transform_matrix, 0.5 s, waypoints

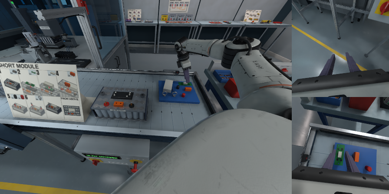R 444 -652 913, -25 -30 -92, -78 63 1, 38. L 234 359 585, 64 0 -77, 0 -100 0, 44. Base. Head -36 45. Camera 136 -48 1330, 57 -42 -71, -59 -81 0
right matrix: -0.574 -0.780 -0.250 0.444 -0.719 0.626 -0.303 -0.652 0.393 0.006 -0.920 0.913; gripper: 0.038
left matrix: 0.766 0.000 0.642 0.234 0.000 -1.000 0.000 0.359 0.642 0.000 -0.766 0.585; gripper: 0.044
base: 0.000 0.000 0.000
head: -0.630 0.785

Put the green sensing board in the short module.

right matrix: -0.571 -0.784 -0.243 0.446 -0.722 0.620 -0.307 -0.649 0.391 0.000 -0.920 0.888
left matrix: 0.766 0.000 0.643 0.234 0.000 -1.000 0.000 0.359 0.643 0.000 -0.766 0.585
